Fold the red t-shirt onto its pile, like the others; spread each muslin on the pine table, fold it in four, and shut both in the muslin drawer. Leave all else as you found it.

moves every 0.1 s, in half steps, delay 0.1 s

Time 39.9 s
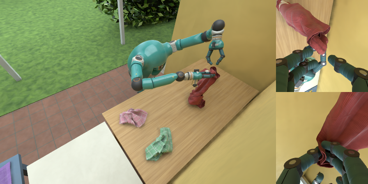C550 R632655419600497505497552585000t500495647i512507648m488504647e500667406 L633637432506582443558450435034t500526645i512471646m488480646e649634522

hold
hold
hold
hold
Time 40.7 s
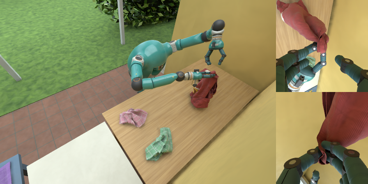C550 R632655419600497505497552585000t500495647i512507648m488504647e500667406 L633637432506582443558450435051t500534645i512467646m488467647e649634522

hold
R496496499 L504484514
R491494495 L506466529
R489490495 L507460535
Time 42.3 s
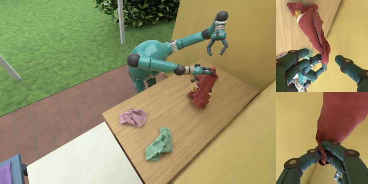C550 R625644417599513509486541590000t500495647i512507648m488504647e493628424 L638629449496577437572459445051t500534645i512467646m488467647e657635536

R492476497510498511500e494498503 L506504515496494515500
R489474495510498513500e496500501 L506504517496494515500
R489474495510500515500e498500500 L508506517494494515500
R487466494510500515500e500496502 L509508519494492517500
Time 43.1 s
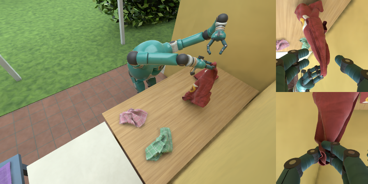C550 R619632415594532514477524594000t500495647i512507648m488504647e493626426 L641632456485569429586473456051t500534645i512467646m488467647e664643549

R481446497512498516500e525490509 L513524518493490521500
R482444499512498516500e533492505 L512526516493490521500
R481440497511496519500e545494506 L510528517493492521500
R481440495513496518500e556492508 L510534515493492521500
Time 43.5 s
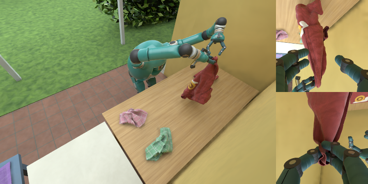C550 R615620414589542519474513596000t500495646i512507648m488504647e498624427 L643636460480562424592485464051t500534645i512467646m488467647e667649559

R483448496512498514500e556494510 L512534512495492519500
R490470497505500509500e533498507 L507520507
Re512500502
hold
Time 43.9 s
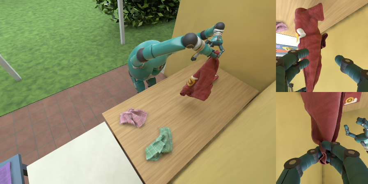C550 R612610413583551523471503596000t500495646i512507648m488504647e509623429 L645643463477556420595495469051t500534645i512467646m488467647e667654568

hold
hold
hold
hold
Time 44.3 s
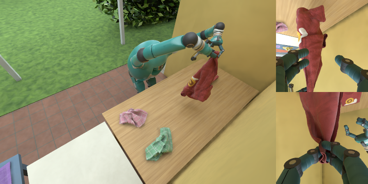C550 R612610413583551523471503596000t500495646i512507648m488504647e509623429 L645642463477556420595495469051t500534645i512467646m488467647e667654568

hold
hold
hold
hold
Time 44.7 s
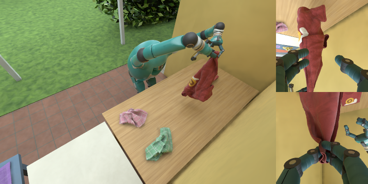C550 R612610413583551523471503596000t500495646i512507648m488504647e509623429 L645642463477556420595495469051t500534645i512467646m488467647e667654568

hold
hold
hold
hold
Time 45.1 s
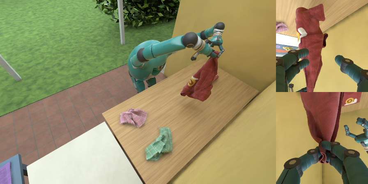C550 R612610413583551523471503596000t500495646i512507648m488504647e509623429 L645642463477556420595495469051t500534645i512467646m488467647e667654568

hold
hold
hold
hold
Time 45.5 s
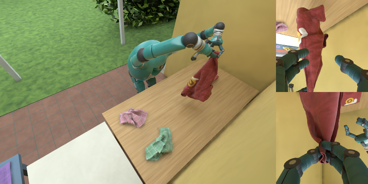C550 R612610413583551523471503596000t500495646i512507648m488504647e509623429 L645642463477556420595495469051t500534645i512467646m488467647e667654568

hold
hold
hold
hold
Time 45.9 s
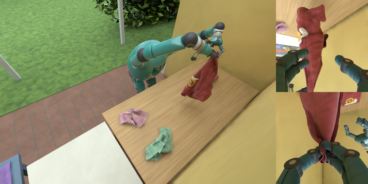C550 R612610413583551523471503596000t500495646i512507648m488504647e509623429 L645642463477556420595495469051t500534645i512467646m488467647e667654568

hold
hold
hold
R500500498502508500500 L495510493492498503500t500496500i500504500m500504500
R499500496502516500500 L488520486487496506500t500492499i500506499m500506499
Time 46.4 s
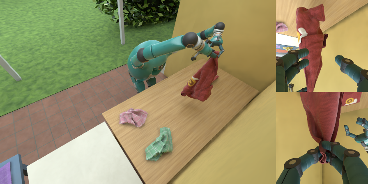C550 R612610413583551523471503596000t500495646i512507648m488504647e509623429 L645642463477556420595495469051t500534645i512467646m488467647e667654568

R499498494500518500500 L487524482485496506500t500497500i500503500m500503500
R501498494500518500500e484498500 L487524482484494504500t500491498i500507499m500508498
R503498494500518500500 L487526480484494504500t500501500i500500501m500499500
R501500494500518500500 L485526480484496504500t500502501m500499501
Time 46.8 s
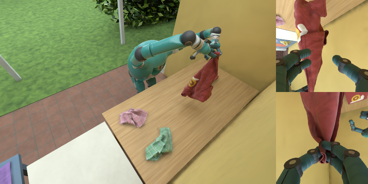C550 R612610412585551513483503599000t500495646i512507648m488504647e505622430 L642647459478546414596495473039t500528645i512472646m488472646e667656573

R499500496500518500500 L485524482485496506500m500497501
R501500494500520500500 L488524484485494506500i500499500
R501498494500520500500 L487524482487494506500t500501500
R501500494500518500500 L485524480486496504500
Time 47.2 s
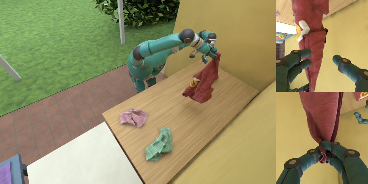C550 R612610410586551501497503600000t500495646i512507648m488504647e502620431 L640652454480535409597495477042t500530646i512471647m488471647e667658575

R501500494500518500500 L485524480484496504500
R501500494500518500500 L487524482484494504500
R501500494500518500500 L487524482485494506500
R501500496502518500500 L485526480485496506500
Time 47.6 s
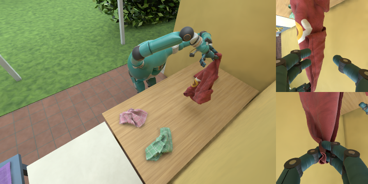C550 R613610409586551489511503599000t500496646i512507648m488504647e501620431 L637657450483525405598496481042t500530645i512471647m488471647e668659575

R501500496502520500500 L485526480484496504500
R503500494500520500500 L485524482484494504500
R503500494500518500500e508504499 L485524482485494506500
R501500494500518500500 L487524480485494506500
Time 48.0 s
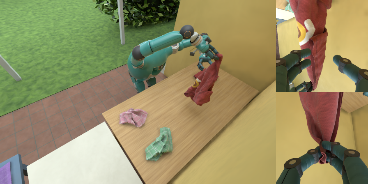C550 R613610407583551477525503597000t500496646i512507648m488504647e501620431 L633662446485513402599497485042t500530645i512471647m488471647e670664571

R501502494500518500500 L489522479484494504500
R501498496500518500500e503496506 L489520481484494504500e513572462
R502498498500512500500 L493512491490496503500
L499504496
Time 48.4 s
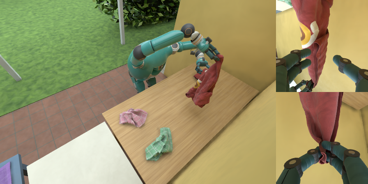C550 R613610405579550466538502593000t500496646i512507648m488504647e503619431 L631667441489502401599499489042t500530645i512471647m488471647e673676564

hold
L500500500
hold
hold
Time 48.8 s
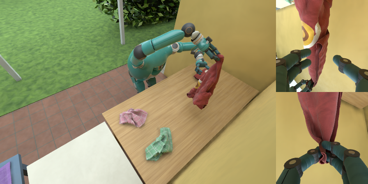C550 R613610405579550465540503592000t500496646i512507648m488504647e503619432 L630667441490500401599500490042t500530645i512471647m488471647e673678563

hold
hold
hold
hold
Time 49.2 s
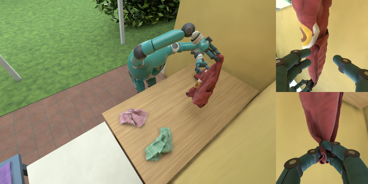C550 R613610405579550465540503592000t500496646i512507648m488504647e503619432 L630668441490500401599500490042t500530645i512471647m488471647e673678563

hold
hold
hold
hold
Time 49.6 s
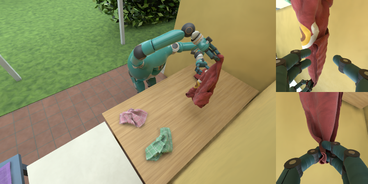C550 R613610405579550465540503592000t500496646i512507648m488504647e503619432 L630668441490500401599500490042t500530645i512471647m488471647e673678563

hold
hold
hold
hold
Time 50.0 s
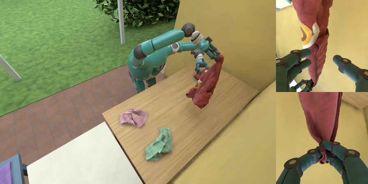C550 R613610405579550465540503592000t500496646i512507648m488504647e503619432 L630668441490500401599500490042t500530645i512471647m488471647e673678563

hold
hold
hold
hold
L493496491502494500500e500510472
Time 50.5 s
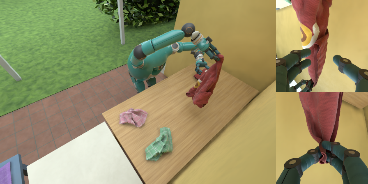C550 R613610405579550465540503592000t500496646i512507648m488504647e503619432 L630668441490500401599500490042t500530645i512471647m488471647e673678563

L485490482506486501500e502518445
L481490476508482501500e502524429
L481492476508482499500e500522427
L485494478508484501500e494524426
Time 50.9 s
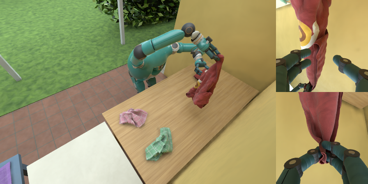C550 R613610405579550465540503592000t500496646i512507648m488504647e503619432 L628666438498504400600501498042t500530645i512471647m488471647e674681553

L487492478508484501500e489522425
L489494477506482501500e483520422
L491496477506482499500e479518424
L493498479508484501500e479508434
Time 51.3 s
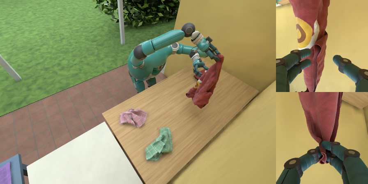C550 R613610405579551465540503592000t500496646i512507648m488504647e503619432 L626665433511509401599501511042t500530645i512471647m488471647e672686537

R500500500 L495496478506486501500e478494444
L499498478504490499500
L501500478
L503504477
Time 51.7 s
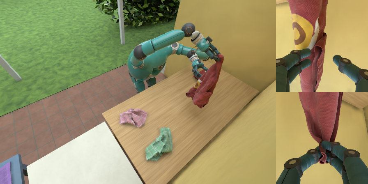C550 R613610405579550465540503592000t500496646i512507648m488504647e503619432 L625664428520513403598500521042t500530645i512471647m488471647e668686525

L503504475
L505502475
L505502475
L507506475
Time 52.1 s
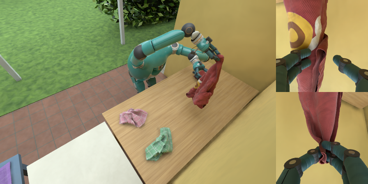C550 R613610405579551465540503592000t500496646i512507648m488504647e503619432 L626665423521514403598500521042t500530645i512471647m488471647e666687522

L509506477
L506504485
hold
hold
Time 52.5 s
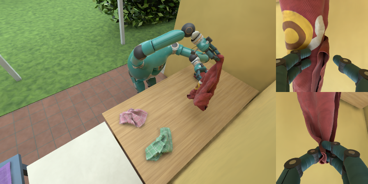C550 R613610405579551465540503592000t500496646i512507648m488504647e503619432 L627666418521514403598500521042t500530645i512471647m488471647e665689520

hold
hold
hold
hold
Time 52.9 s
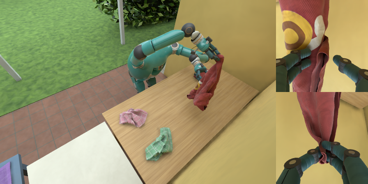C550 R613610405579550465540503592000t500496646i512507648m488504647e503619432 L627666418521514403598500521042t500530645i512471647m488471647e665689520

hold
hold
hold
hold
